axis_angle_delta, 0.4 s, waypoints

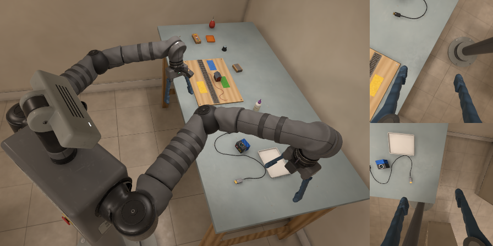R 454 -517 294, 0 0 -100, -37 -93 0, 124. L 630 69 156, -9 -24 -97, -94 34 0, 124. Camera -88 -428 1060, 53 32 -79, 61 -78 9

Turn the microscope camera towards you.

right position: 4.6 4.7 -3.2; rotation: -0.30 -0.95 0.00 2.8; gripper: 8.4
left position: 0.0 0.0 0.0
